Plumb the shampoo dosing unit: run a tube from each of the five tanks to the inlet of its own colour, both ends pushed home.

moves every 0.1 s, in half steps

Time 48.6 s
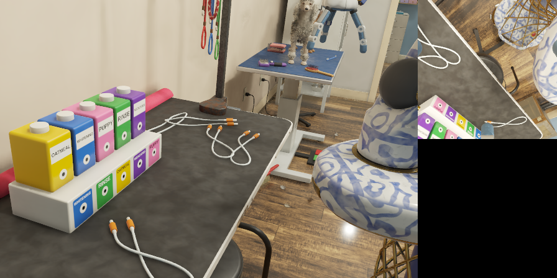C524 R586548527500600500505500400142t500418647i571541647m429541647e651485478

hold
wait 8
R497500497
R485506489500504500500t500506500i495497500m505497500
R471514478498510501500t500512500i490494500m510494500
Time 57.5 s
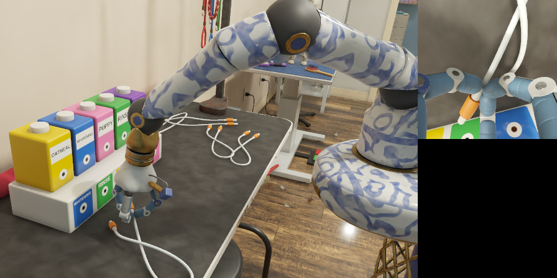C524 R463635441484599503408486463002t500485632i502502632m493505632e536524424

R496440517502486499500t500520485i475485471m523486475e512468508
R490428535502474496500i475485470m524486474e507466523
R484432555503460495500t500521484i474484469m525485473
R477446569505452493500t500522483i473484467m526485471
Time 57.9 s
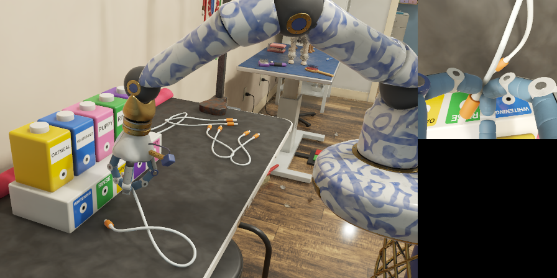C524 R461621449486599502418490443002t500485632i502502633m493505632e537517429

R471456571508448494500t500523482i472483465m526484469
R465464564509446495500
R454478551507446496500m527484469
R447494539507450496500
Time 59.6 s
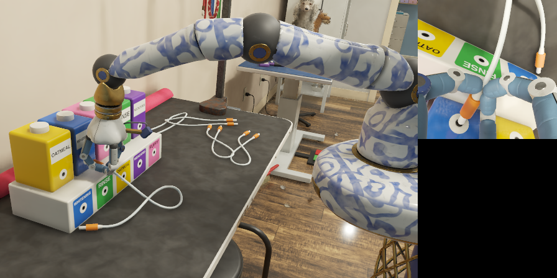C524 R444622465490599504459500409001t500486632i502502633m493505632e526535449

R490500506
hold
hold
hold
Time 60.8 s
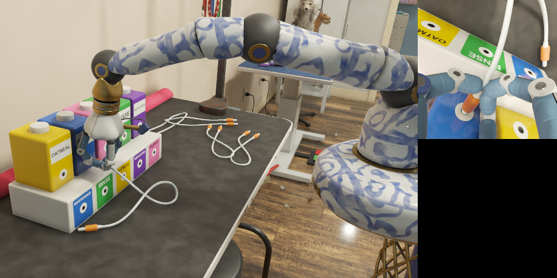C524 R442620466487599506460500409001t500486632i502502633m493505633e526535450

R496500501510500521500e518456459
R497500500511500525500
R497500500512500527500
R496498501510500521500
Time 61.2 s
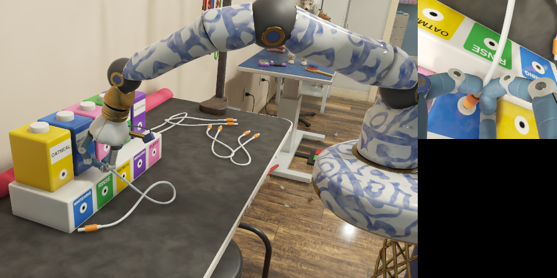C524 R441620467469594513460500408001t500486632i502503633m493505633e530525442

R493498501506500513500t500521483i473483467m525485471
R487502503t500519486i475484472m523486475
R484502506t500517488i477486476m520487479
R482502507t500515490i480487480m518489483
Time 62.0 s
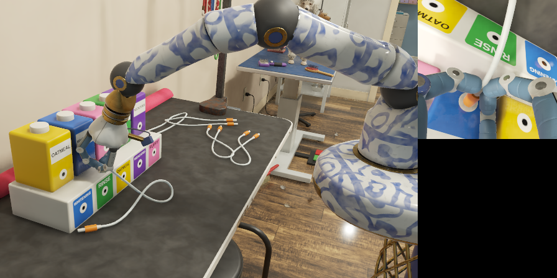C524 R439620468466593515460500408002t500485632i502502633m493505633e530525441

Rt500511494i485491487m513492489
Rt500512493i484490486m513492488
R488500505
R494500502t500509495i491494490m509494491
R502498499t500502498i503501496m499500497
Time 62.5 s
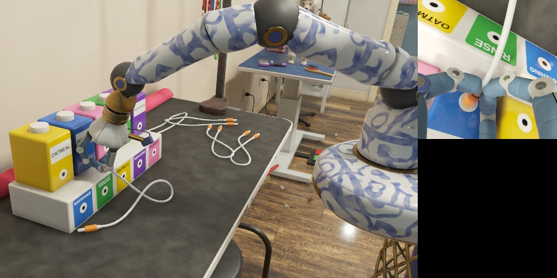C524 R439620468465593515460500408002t500485632i502502633m493505633e530525440

R503498497t500498500i512506499m493504500
Rt500496501i514506500m492504501
R503500497i513506501m490504502
R505500496i506503501m491504502
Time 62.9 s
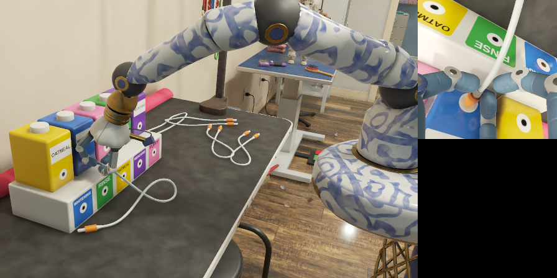C524 R440620468465592515460500408017t500482633i515509632m488508632e531524440

R505500496i501501500m492503501
R506496495
R506480498t500501500
R507462499499498498500t500497500i502501500m498501500
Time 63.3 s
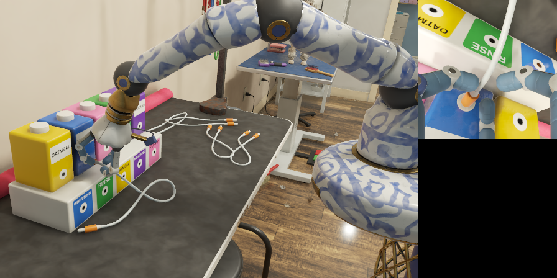C524 R441618467465593515460500408024t500482633i516510632m480511633e532522439

R525456492498482494500t500495500i503502500
R545458483497462490500t500496500i503502500m500501500
R561470473496446485500
R563488463496436483500e521456532
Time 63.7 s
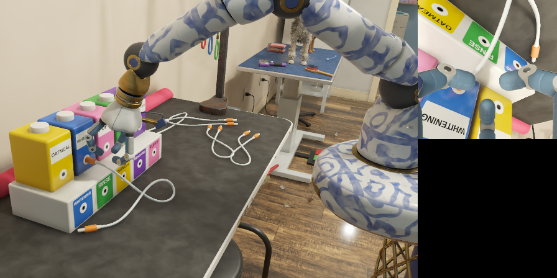C524 R450610463469595505483500402030t500477633i519511632m480512633e537510444

R540498451496430480500e504488523
R513504442499432480500
R490526445501444483500
R483552455502458487500
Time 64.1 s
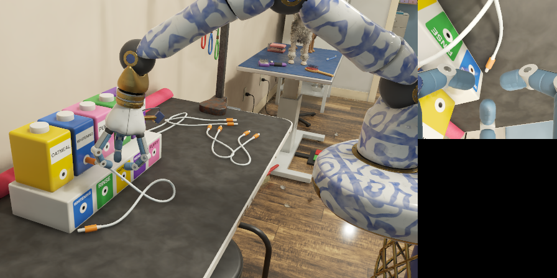C524 R455611453482598494525499403030t500477633i520512632m480512633e536512447

R487570472501476492500
R493576488
R497576497498498501500
R500568500
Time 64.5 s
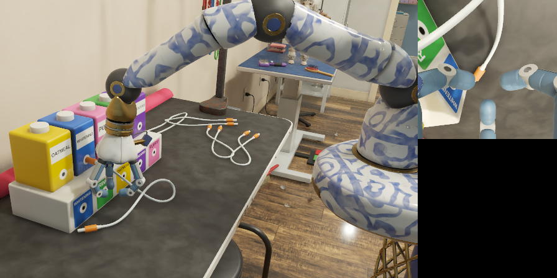C524 R452628448488599493540498408030t500477633i520512632m480512633e529524447

R501550502
R500530500
R500514500
hold
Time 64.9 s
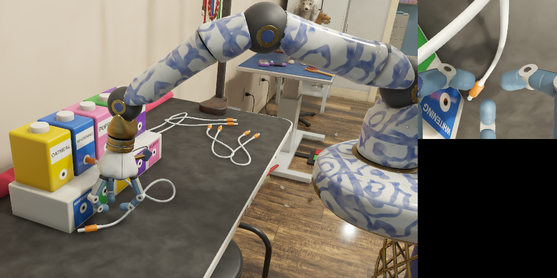C524 R452636448488599493540498408030t500477633i520512632m480512633e528529448

hold
hold
hold
R494512492
R487526485
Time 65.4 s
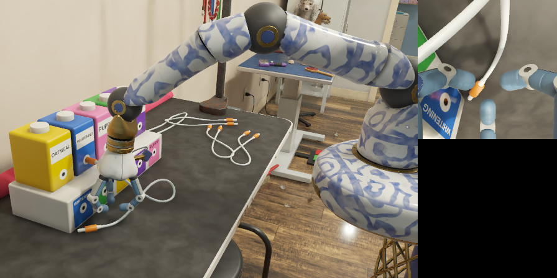C524 R452636448487599493540498408030t500477633i520512632m480512633e528530447

R483538480500502497500
R482540479
R486534483
R492528491
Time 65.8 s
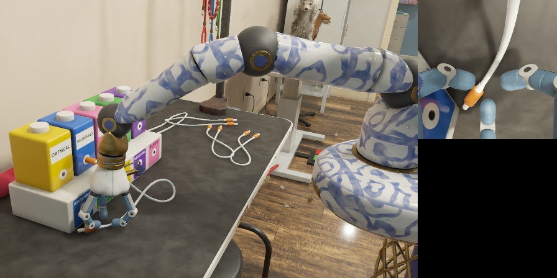C524 R448645443489599493539498408030t500477633i520512632m480512633e525541446

R495524497
R496520498
hold
R500508500t500503500i499499501m503498499
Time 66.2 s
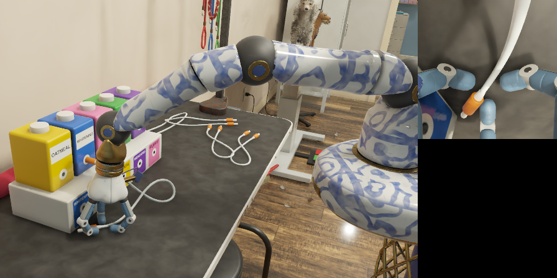C524 R448648442489599493539498408030t500477632i520512631m480512633e525545446

Rt500506500i497498501m505497499
R499508498
R497508500m504497500
Rt500503501i497498502m504498501
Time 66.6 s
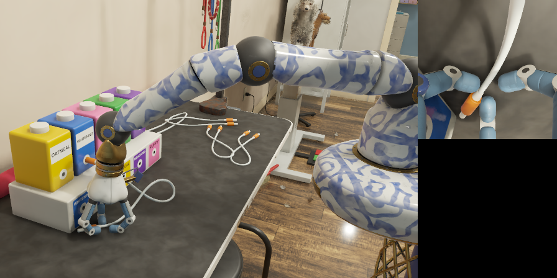C524 R448649442489599493539498408021t500483632i518510631m484509632e525545446

Rm504497501
Rt500503501i498498502m504497500
Rt500504500i497498501m505497499
Rt500504500m505497499
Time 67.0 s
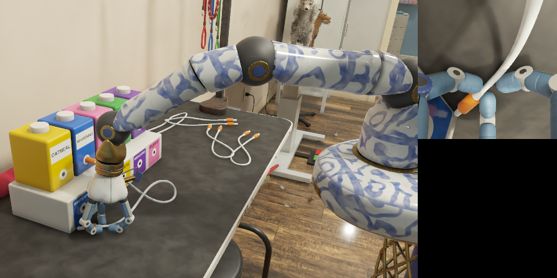C524 R448648442489599493539498408014t500486632i515509631m489507633e525545446

Rt500504500i497498501m502498500
Rt500499500i497498501m500500499
hold
hold
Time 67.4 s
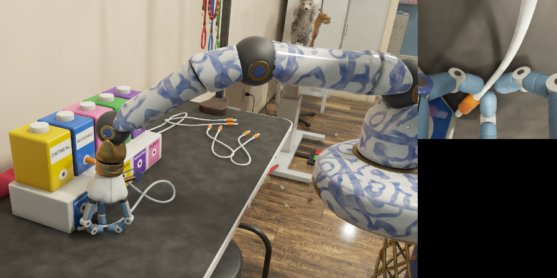C524 R448648442489599493539498408012t500486632i514508632m490507633e525545446

Ri497498501m500499500
Ri497498501
Ri497498501
Ri497498502
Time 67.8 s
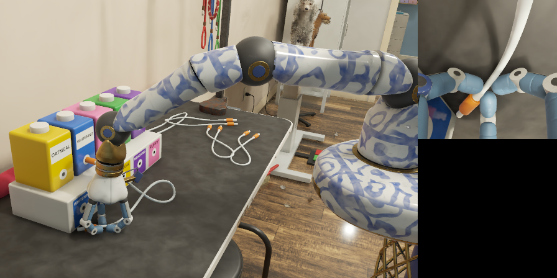C524 R448649442489599493539498408010t500486632i511507631m490507633e525545446

hold
Ri497498501
Ri496498501
hold
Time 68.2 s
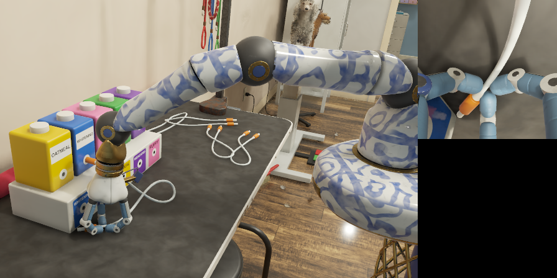C524 R448649442489599493539498408009t500486632i510506632m490506633e525545446

Ri497498501
Ri496498501
hold
hold
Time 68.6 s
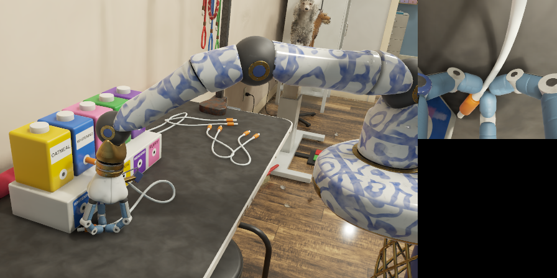C524 R448648442489599493539498408008t500486632i509505632m490506633e525545446

Ri499500500m501499499
Rt500509494i489494491m512493490
Rt500517488i479488480m522487479
Rt500522482i474485471m525485471
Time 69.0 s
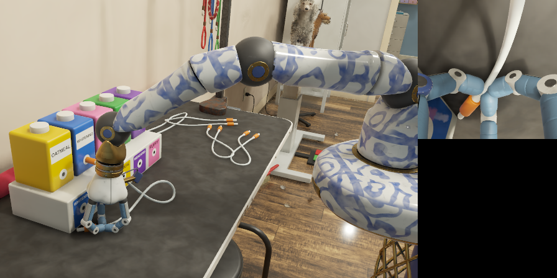C524 R448649442489599493539498408002t500488631i507505630m496505629e525545446

Rt500521484i475485473m521486475
R502506499
Rm521485475
hold
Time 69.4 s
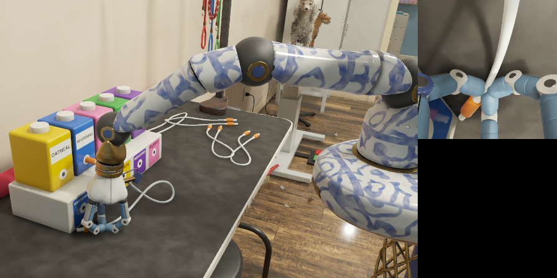C524 R447649442488599493539498408001t500489630i507505630m496505629e525545446

hold
hold
R502508499
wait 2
R502506499
R502498499
R502488499
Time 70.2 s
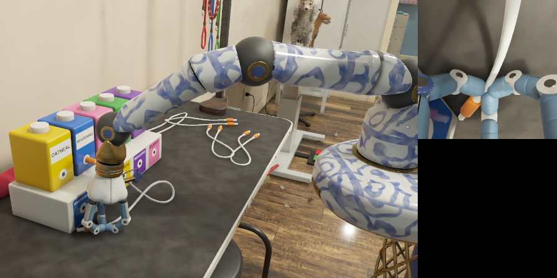C524 R448649442489599493539498408001t500489630i507505630m496505629e525545446

R500472500i474484473
R500460500t500518487i477486478m519487479
R500460500t500515490i480488483m515489484
R500466500t500512493i484490488m511491489
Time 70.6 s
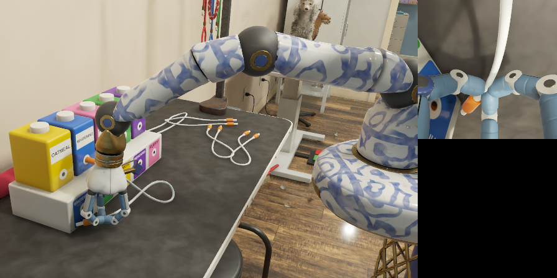C524 R448642442488599493539498408001t500489631i507505631m497505630e526539446

R500478500t500510494i486491490m509492491e502488493
Rm510492490
Rt500511493
hold
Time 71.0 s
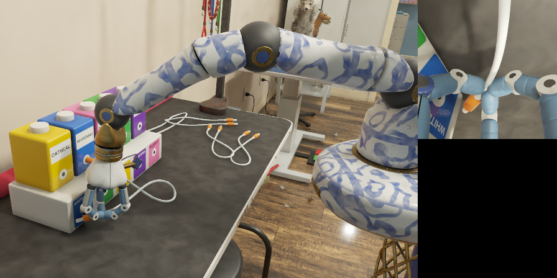C524 R447639442488599493539498408002t500488632i507505631m496505631e526538445

hold
hold
R504498499501508502500
R506496498500520503500
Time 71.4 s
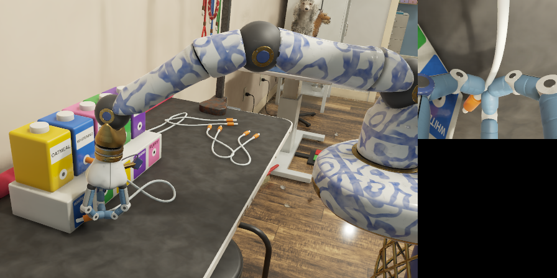C524 R448639442488599493537498407002t500488632i507505631m496505631e526537444

R510494494500532506500
R513494494500540506500
R515494493501548507500t500512492i484490487m512490488
R513496494501552507500t500514490i481489484m514489485
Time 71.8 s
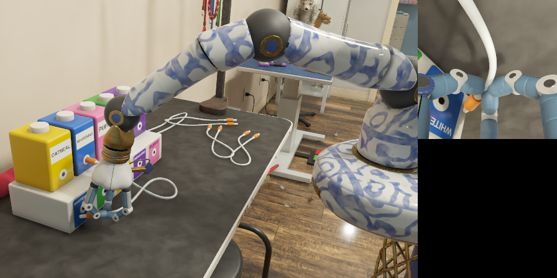C524 R450638441482598497509499400002t500488632i507505631m496505631e529531439

R507502496501552507500t500517487i479487480m517488481
R503506497504550507500t500519486i477486477m519486478
R500508497505544506500t500520483i475485473m521485474
R500506497504536505500t500522481i473484469m523484471e509516458
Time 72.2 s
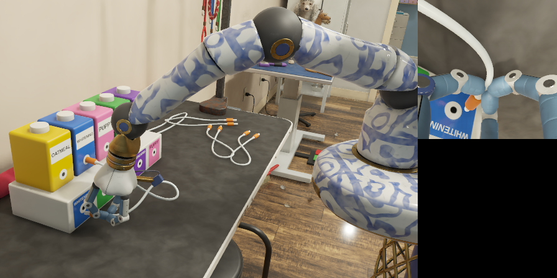C524 R451638441476597506474500403001t500489632i507505631m497505631e531530431

R502506499503526503500t500519484i475485475m520485476
R502502499501516502500t500516488i479487481m516488482
Rt500512491i483490486m512490487
Rt500511493i485491489m510491490
